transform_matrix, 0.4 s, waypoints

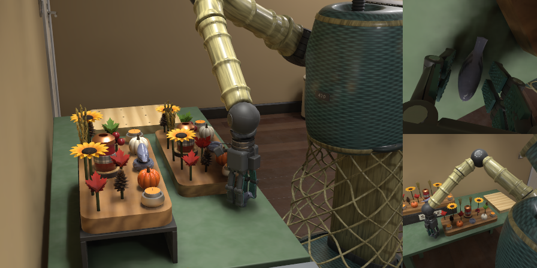R 684 130 34, -1 0 -100, -97 -23 1, 52. Camera 1636 1153 746, -58 -73 -35, -78 62 0
matrix: 0.229 -0.973 -0.006 0.684 -0.974 -0.229 -0.002 0.130 0.000 0.006 -1.000 0.034; gripper: 0.052

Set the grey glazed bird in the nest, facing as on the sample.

matrix: 0.228 -0.974 -0.004 0.683 -0.974 -0.228 -0.001 0.129 0.000 0.004 -1.000 0.032
